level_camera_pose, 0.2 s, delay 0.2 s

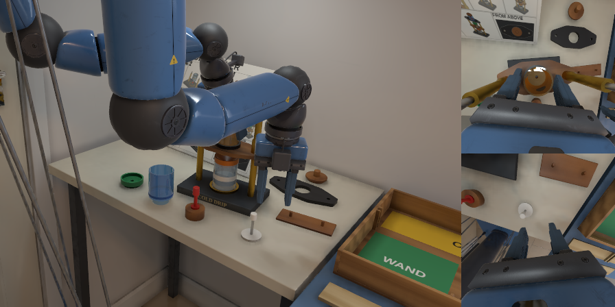R 122 426 769, 0 100 0, 100 0 -5, 44. L 27 365 968, 25 92 29, 75 0 -66, 64. Base. Camera 540, 3 40 91, 100 -8 0
R531606442500600500600500495044 L507591492525592529575500434064 B500500500

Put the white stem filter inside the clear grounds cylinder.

R528609444500600500600500499044 L504581489525592529575500434064
